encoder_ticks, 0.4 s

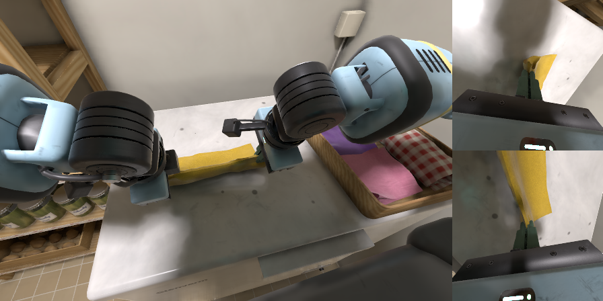R joints 129 47 -90 132 75 -88 -3, 456 -169 64, 38 1 -93, 93 -1 38, 2. L joints 135 24 -96 122 -102 86 9, 453 51 63, 38 0 -93, 93 0 38, 2. Torso joints 338. Base. Camera 213 -21 387, 65 -18 -74, -26 -96 0
3518,2579,1020,3552,2903,1043,2009,2,3579,2317,957,3440,883,3031,2154,2,338,0,0,2048

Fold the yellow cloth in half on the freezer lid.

3485,2588,992,3622,2842,1045,2073,0,3555,2306,929,3502,836,3036,2231,0,342,0,0,2048
